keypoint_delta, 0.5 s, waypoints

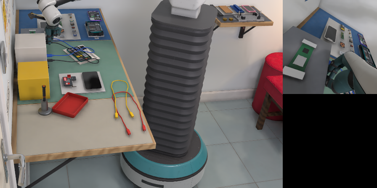R -408 961 1878, -11 99 -1, -6 0 100, 5, tips 13 37 125, 26 56 126, 5 56 125, -10 43 55, -22 41 51. Base. Camera 1020, 5 56 83, 100 -8 0

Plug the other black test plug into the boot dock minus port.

R506501502495499502496499493t505526489i495486495m500489495r500499501l500500500 B500500500
